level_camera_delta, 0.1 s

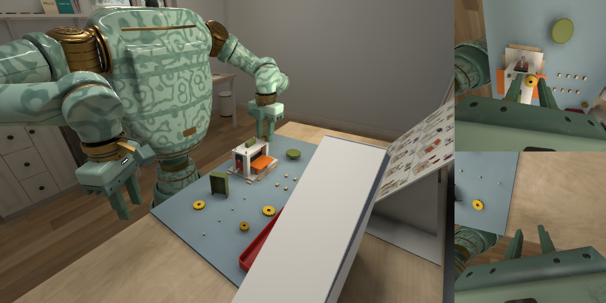R -213 289 320, 0 100 0, -21 0 -98, 31. L 109 327 676, 0 100 0, 68 0 -73, 32. Base. Camera 450, -3 49 87, 100 7 0

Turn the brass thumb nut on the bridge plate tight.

R500500500 L501500500500446500500 B500500500
